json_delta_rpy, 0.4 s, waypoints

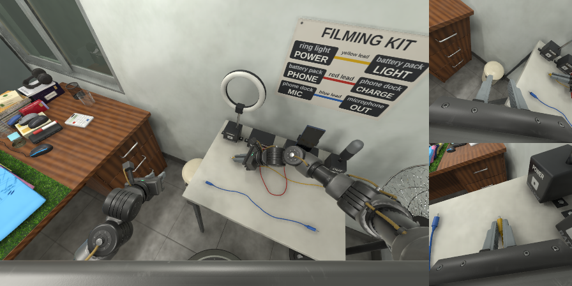R 588 -108 18, 38 68 -62, 87 -48 0, 11. L 433 218 138, 74 -11 -66, -1 -99 15, 34. Base. Head 0 52. Camera 125 0 740, 61 0 -79, 0 -100 0

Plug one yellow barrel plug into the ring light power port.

{"right": {"position": {"x": 9.2, "y": 17.4, "z": 41.3}, "rotation": {"roll": 0.0, "pitch": -0.4, "yaw": -16.4}, "grip": 0.00}, "left": {"position": {"x": -0.4, "y": 0.2, "z": 0.2}}, "base": {"forward": 0.2, "left": 0.0, "turn_left": 0.0}}
